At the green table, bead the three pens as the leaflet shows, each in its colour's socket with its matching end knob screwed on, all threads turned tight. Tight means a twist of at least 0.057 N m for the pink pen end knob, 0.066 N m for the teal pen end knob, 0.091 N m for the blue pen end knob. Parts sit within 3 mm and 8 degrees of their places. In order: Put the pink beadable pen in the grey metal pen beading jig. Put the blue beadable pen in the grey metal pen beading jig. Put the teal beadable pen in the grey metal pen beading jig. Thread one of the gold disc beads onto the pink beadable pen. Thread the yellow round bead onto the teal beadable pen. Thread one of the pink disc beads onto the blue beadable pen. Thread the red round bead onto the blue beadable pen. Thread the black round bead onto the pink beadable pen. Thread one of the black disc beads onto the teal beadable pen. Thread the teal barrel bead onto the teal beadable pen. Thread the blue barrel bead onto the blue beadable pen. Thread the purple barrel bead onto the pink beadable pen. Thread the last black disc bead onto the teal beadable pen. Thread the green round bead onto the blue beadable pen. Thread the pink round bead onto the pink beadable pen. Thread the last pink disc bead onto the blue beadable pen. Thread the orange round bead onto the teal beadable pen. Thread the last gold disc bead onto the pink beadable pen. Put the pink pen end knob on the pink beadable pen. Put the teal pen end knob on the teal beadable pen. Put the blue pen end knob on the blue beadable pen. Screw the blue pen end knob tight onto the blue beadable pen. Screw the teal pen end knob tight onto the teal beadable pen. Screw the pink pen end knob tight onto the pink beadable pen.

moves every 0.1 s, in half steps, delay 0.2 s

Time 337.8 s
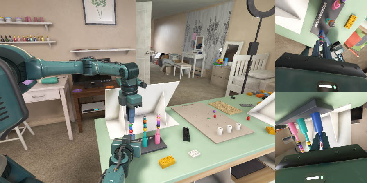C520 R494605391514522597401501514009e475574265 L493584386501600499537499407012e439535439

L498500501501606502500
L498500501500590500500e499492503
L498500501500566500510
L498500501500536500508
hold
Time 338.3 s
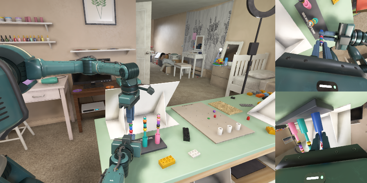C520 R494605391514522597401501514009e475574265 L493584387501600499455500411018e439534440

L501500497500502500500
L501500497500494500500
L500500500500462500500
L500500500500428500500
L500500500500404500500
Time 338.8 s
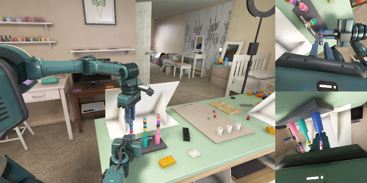C520 R494605391514522597401500515009e475574265 L493584386501600499460500408020e439534439

L500500500500392500500e500500500
L501500502500388500500
L501498502500388500500
L500500500498388501500
L500500500500388500500e500500500
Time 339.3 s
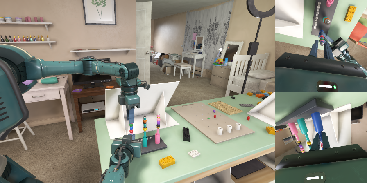C520 R494605391514522597401500515009e475574265 L493584386500600499561499421020e439535439

L500500500500386500500
L500500500500386500500
L500500500500388500500
L500500500500388500500
L500500500500388500500e500500500
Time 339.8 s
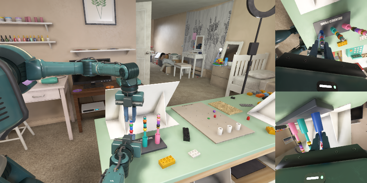C520 R494605391514522597401500515009e475574265 L493584386500600499600500503020e439537439

L500500500500388500500
L500500500500386500500
L500500500498386501500
L500500500500388500500
L500500500500388500500e498504501
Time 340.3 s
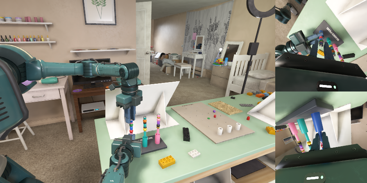C520 R494605391514522597401500515009e475574265 L493584386500600499548501588020e439538439

L499500498500388500500
L500500500500388500500
L500500500500388500500
L500500500500386500500e498504501
L500500500500386500500
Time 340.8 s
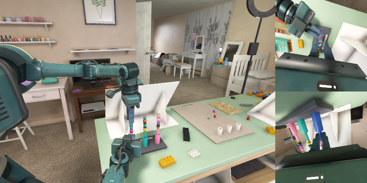C520 R494605391514522597401500515009e475574265 L493584386500600499449501586020e439540438

L500498500500388500500
L500500500499388498500
L500500500500390500500
L500500500500396500500e498504501
L502500499500410500500
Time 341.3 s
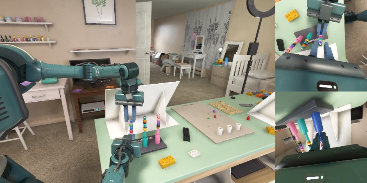C520 R494605391514522597401500514009e475574265 L493583386500600499400500499020e439543438

L500500500500446500500
L500500500500480500500
hold
hold
L500500500500500500480
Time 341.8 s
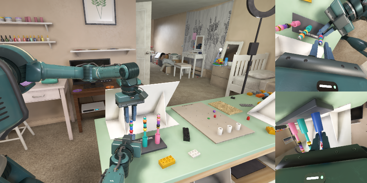C520 R494605391514522597401500515009e475574265 L493583386500600499410500457020e439543437

hold
hold
hold
L497500499500508500500
L497500499500538500500
L499500498500572500500
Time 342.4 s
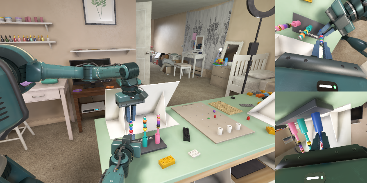C520 R494605391514522597401501514009e475575265 L493583387500600499410500457012e439543437

L499500498501596502500
L497500499501610502500
L497500499498614501500e500486504
L497500499499614503500
L497500499501614502500
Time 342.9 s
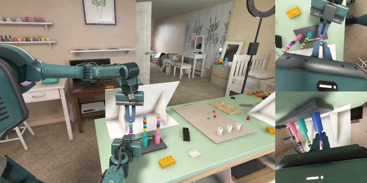C520 R494605391514521597401501514009e475575265 L493583386501600499409501541012e439541438

L497500499501614502500
L496500500501614502500
L496500502501614502500
L496500502501614502500e501488502
L496500502501614502500
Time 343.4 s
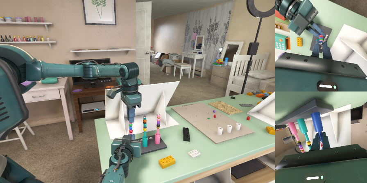C520 R494605391514522597401501514009e475574265 L494583386501600499479501598012e439540438

L496500502501616502500
L496500502501614502500
L496500502501614502500e501488502
L496500502501614502500
L497500503501614502500
